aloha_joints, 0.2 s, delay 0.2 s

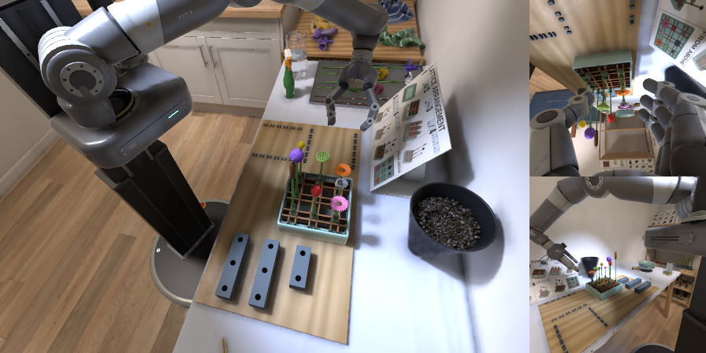R joints -69 76 -18 48 -43 102 21, 466 481 241, 21 -61 -77, 97 23 8, 79, tips 0 -52 176, 30 50 178, 0 50 178, -30 50 178. Torso joints 928. Base. Camera 682 -148 835, -42 42 -80, 79 60 -10
[-1.206, 1.329, -0.310, 0.837, -0.759, 1.777, 0.368, 0.52, 0.000, -0.052, 0.176, 0.030, 0.050, 0.178, 0.000, 0.050, 0.178, -0.030, 0.050, 0.178, 0.928, 0.000, 0.000, 0.000]

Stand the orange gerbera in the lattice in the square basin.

done
